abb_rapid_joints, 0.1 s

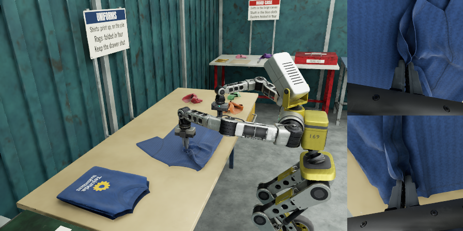R joints 110 44 -110 85 104 -85 -51, 504 -256 847, 0 0 -100, 100 -3 0, 4. L joints 101 20 -104 48 104 -90 -65, 598 198 849, 0 1 -100, -100 3 0, 4. Torso joints 251. Base. Camera 90 1535 1620, 37 -85 -37, -93 -37 -5
T_ROB_R: MoveAbsJ [109.6,44.4,-110.0,85.1,104.4,-85.3,-50.6], vmax, fine, tool0;
T_ROB_R: g_MoveTo 3.6;
T_ROB_L: MoveAbsJ [101.0,20.3,-103.7,48.0,103.8,-89.8,-65.0], vmax, fine, tool0;
T_ROB_L: g_MoveTo 3.8;
Set_torso [251.2];
Set_base [0.0,0.0,0.0];

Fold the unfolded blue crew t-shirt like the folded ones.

T_ROB_R: MoveAbsJ [110.6,44.6,-109.4,85.2,104.9,-86.6,-50.6], vmax, fine, tool0;
T_ROB_R: g_MoveTo 0.0;
T_ROB_L: MoveAbsJ [102.3,21.9,-103.3,51.3,103.9,-90.6,-63.4], vmax, fine, tool0;
T_ROB_L: g_MoveTo 2.6;
